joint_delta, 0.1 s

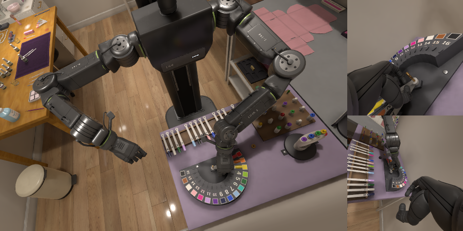R joints 71 87 -67 123 100 -58 -15, 425 -294 214, 0 0 -100, 67 74 0, 10, tips 15 23 91, 15 56 91, 5 37 62, -8 34 55, -18 32 50. L joints 76 21 -104 92 39 -52 80, 537 -29 22, -5 -13 -99, -96 26 1, 0, tips 15 -29 91, 16 -47 92, 6 -36 59, -8 -34 53, -18 -33 47. Torso joints 694. Base. Camera 684 -107 809, -51 -2 -86, 30 93 -20

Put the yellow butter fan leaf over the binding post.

R500500500500500500500501t500500500i500500500m499500500r500500500l500500500 L500500500500500500500502t500501500i500498500m500500501r500500501l500500501 B500500500
